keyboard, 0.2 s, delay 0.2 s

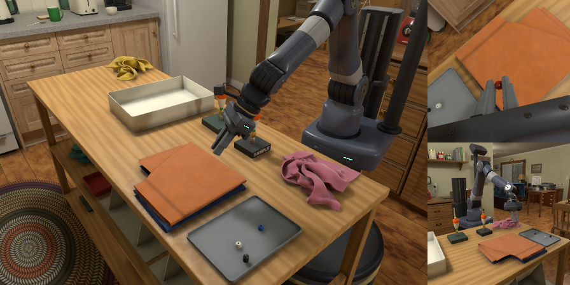R 11 478 749, -54 83 -13, -22 0 97, 14. Base. Camera 621, 0 52 85, 100 0 0

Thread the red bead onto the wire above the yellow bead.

> d5 r13 w46 e5 x5
